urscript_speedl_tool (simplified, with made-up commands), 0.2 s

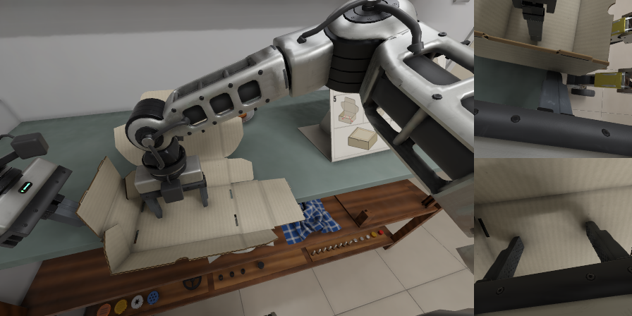R -122 349 231, 0 100 1, 96 0 29, 89. L -243 293 163, 57 82 10, 17 1 -99, 0. Base. Camera 364, 0 67 75, 100 0 0

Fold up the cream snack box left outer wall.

right: speedl(in_tool([0.000, 0.000, 0.000, 0.00, 0.00, 0.00]), a=5)
right: rq_move(46)
left: speedl(in_tool([-0.153, -0.012, -0.118, 0.00, 0.00, 0.00]), a=5)
left: rq_move(255)
set_base([0.000, 0.000, 0.00])
